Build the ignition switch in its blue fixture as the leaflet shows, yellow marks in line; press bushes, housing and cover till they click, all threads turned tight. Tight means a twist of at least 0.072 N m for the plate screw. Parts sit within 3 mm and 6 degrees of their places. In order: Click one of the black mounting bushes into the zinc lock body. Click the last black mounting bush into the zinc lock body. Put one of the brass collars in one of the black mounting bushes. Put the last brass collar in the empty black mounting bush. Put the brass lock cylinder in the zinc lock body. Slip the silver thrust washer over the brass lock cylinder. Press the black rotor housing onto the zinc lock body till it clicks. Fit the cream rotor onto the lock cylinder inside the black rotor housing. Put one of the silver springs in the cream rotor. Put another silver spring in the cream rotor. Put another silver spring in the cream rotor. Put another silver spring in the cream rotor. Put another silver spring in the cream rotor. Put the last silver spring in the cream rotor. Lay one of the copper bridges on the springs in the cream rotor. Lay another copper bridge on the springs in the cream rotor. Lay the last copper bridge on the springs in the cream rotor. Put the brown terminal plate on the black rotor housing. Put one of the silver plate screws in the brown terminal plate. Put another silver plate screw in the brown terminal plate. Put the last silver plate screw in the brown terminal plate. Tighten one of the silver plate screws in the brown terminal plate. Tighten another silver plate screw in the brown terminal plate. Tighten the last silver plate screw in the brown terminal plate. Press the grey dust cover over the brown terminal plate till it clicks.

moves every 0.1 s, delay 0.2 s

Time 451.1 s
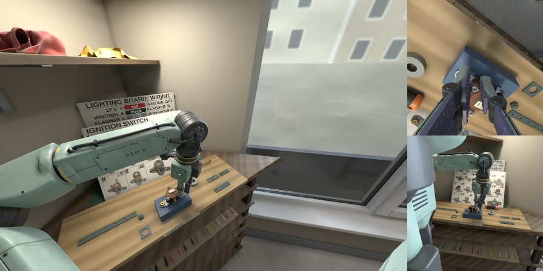C528 R481595329483598505474500403012e416547276

R501500501500489500500
R500500498500526500500
R500500496500546500500e488524500
R499500496500549500500e487526498
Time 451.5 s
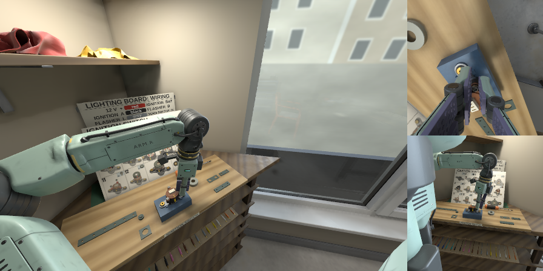C528 R481595330482598499509500400009e420543279

R498500496500549500497e488515489
R498500497500542500504e490508487
R499500499500511500500
R502500502499475500500e508481500
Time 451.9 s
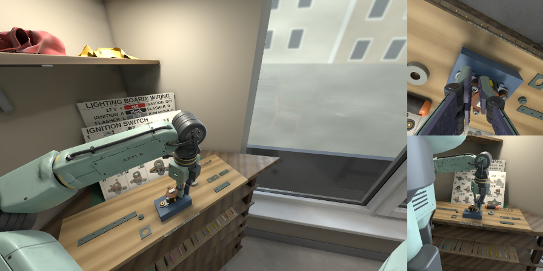C528 R481595329486598510444500417009e415552277

R502500504499455500500
R502500504500450500500
R500500504500451500500e510489509
R500500504500457500495e508493508
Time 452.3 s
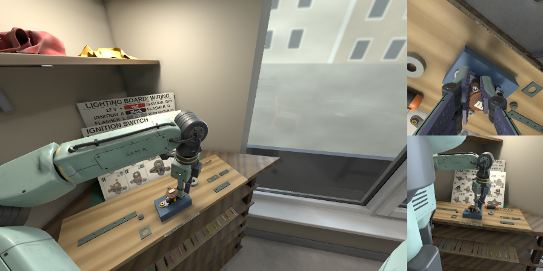C528 R481595329483598504473500404013e416547276

R500500501500490500500
R500500497500525500500
R500500495500545500500e488523500
R499500496500549500500e487525498
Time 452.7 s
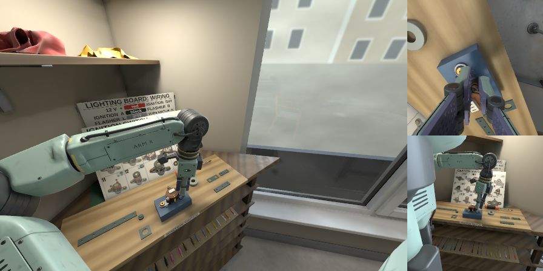C528 R481595330483598498509500400009e420543279

R498500496500550500500e488515489
R498500497500543500504e490509487
R500500499500511500500
R502500502500475500500e508481500
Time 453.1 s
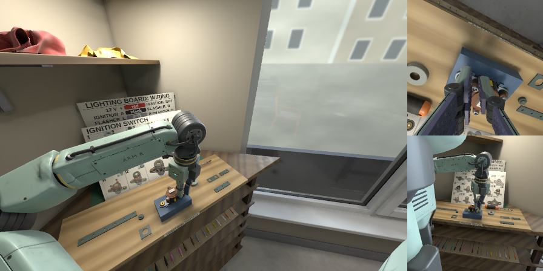C528 R481595329486598511439500421010e414552275

R502500504500455500500
R501499504500450500500
R500500504500451500500e510489509
R500500504500458500495
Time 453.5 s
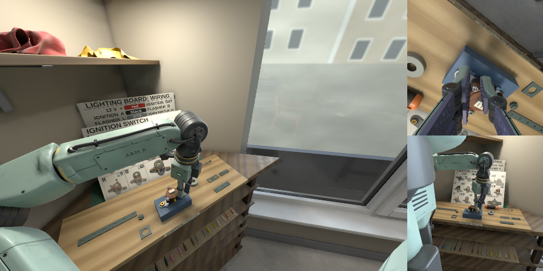C528 R481595329483598505474500403013e416547276

R501500501500489500500
R500500498500525500500
R499500496500546500500e487524500
R499500496500550500500e487525498
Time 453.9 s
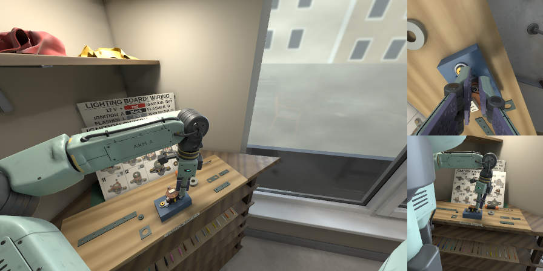C528 R481595330483598498510500400009e420543278

R498500496500549500500e488515489
R498500497500543500504e490510487
R499500499500511500500
R502500502500475500500e509480500
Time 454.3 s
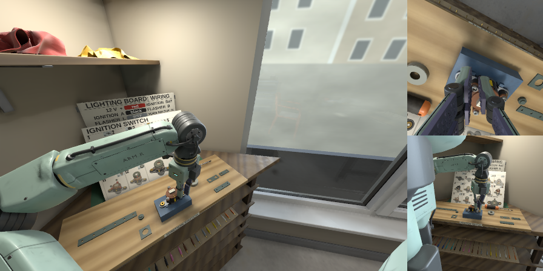C528 R481595329486598510444500417009e415552277

R503500504500455500500
R502500504500450500500
R500500504500450500500e511489510
R499500504500457500495
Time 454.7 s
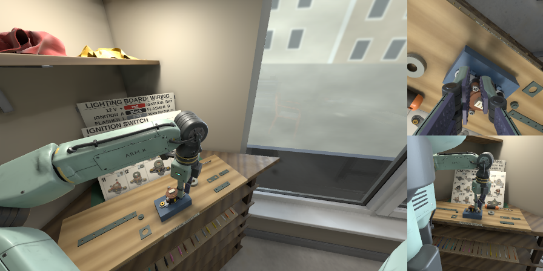C528 R481595330483598505474500404013e416547276

R500500501500489500500
R500500498500525500500
R500500495500546500500e488524500
R499500496500549500500e487525498
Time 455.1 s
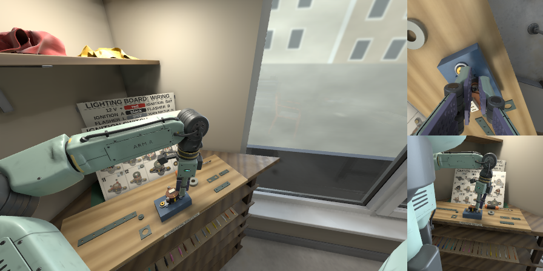C528 R481595330482598499509500400009e420543278

R498500496500549500500e488520493
R498500497500543500504e491509488
R500500499500510500500
R502500502499475500500e510477499
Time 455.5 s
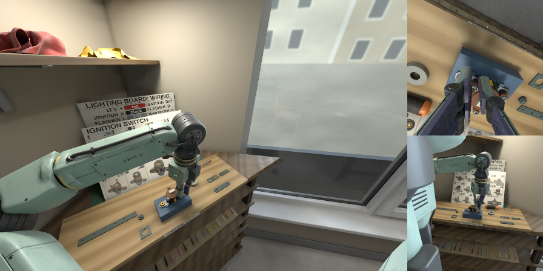C528 R481595329486598510444500417008e414553277

R503500504499455500500
R501499504500452500500
R500499503500459500500e509490507
R500500503500469500500e504499508
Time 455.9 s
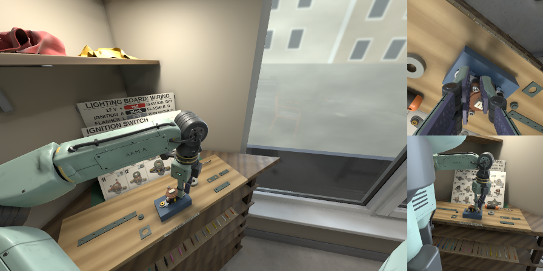C528 R481595329483598504473500404012e417546276

R500501502500482500500
hold
hold
hold
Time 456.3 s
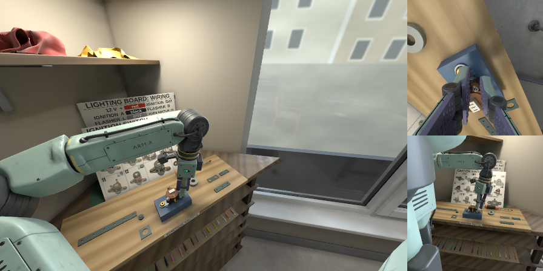C528 R481595330483598498511500401012e419544278

R500500500500500500488
hold
hold
hold
hold
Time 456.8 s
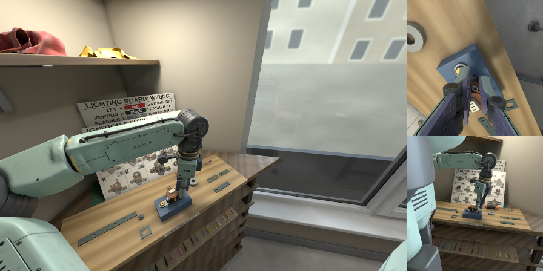C528 R481595330483598498511500401009e419544278

hold
R500500500500502500500
R501500499500508500500
R501500498500516500500
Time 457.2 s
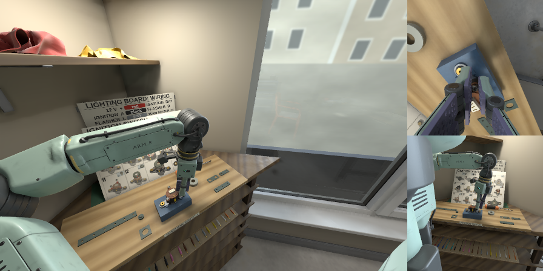C528 R481595330483598498511500401008e419544278

R500500498500520500500
R500500498500521500500
R500500498500520500500
R500500498500521499500e494511498
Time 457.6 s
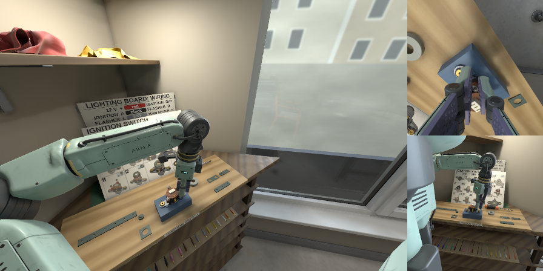C528 R481595330482598501492500400008e418547279

R500500498500520499500
R500500498500519500500
R500500499500512500500
hold
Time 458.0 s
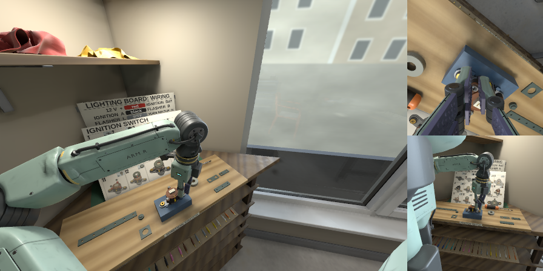C528 R481595329484598507464500407008e415551278

hold
R501500500500500500510
R501500500500500500505
hold
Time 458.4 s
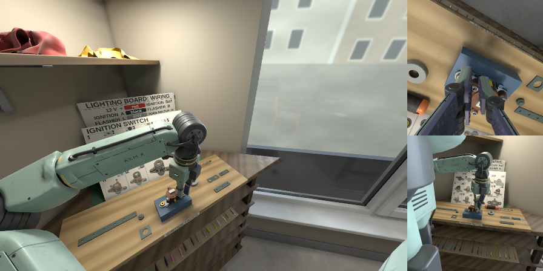C528 R481595329485598508454500411008e415553278

hold
R500500500500498500500
R500500502500484500500e505489500
R500499503500469500500
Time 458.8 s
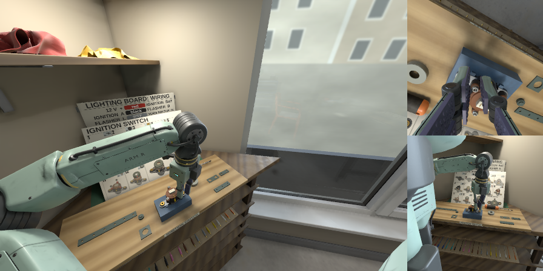C528 R481595329485598508454500411013e415553278

R501499503500460500500e511477500
R501500503500461500500
R500500502500475500500
hold
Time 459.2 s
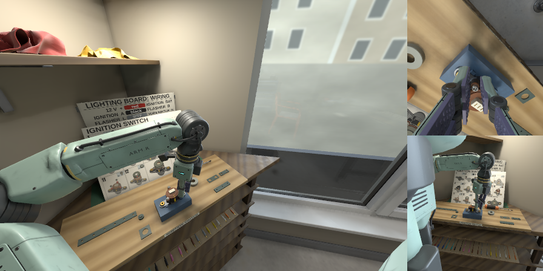C528 R481595330483598502488500401013e418547279

hold
hold
R500500500500500500487
hold
